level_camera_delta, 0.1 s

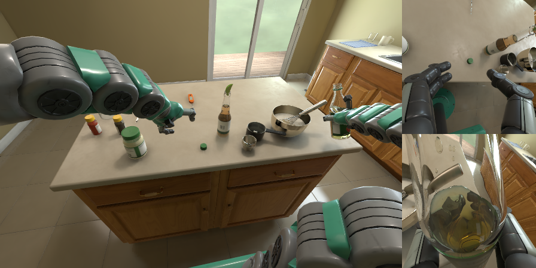R 597 447 620, 27 52 81, 93 -36 -8, 4, tips 0 -17 142, 12 2 141, -12 6 142. L -70 369 463, 24 79 57, 91 -38 15, 65, tips 0 42 145, 12 -41 147, -12 -40 147. Camera 584, 0 67 74, 100 0 0

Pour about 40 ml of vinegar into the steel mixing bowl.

R519494516515499512496t500524489i500488495m500485493 L500500500500500500501t500500500i500499500m500500500
